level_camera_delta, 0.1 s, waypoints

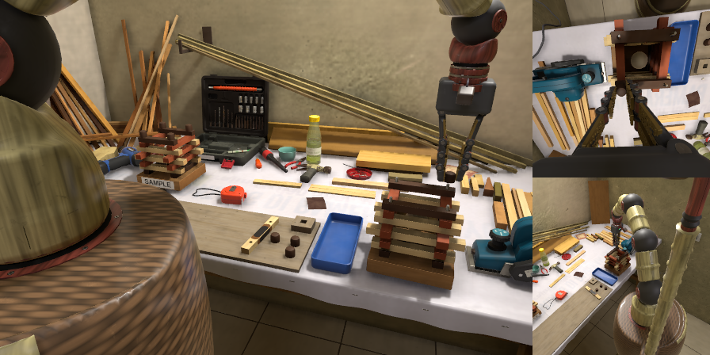R 363 302 707, 0 100 0, -92 0 40, 20. Base. Camera 503, -1 40 92, 100 3 0

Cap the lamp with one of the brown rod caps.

R500507500499499500480 B500500500
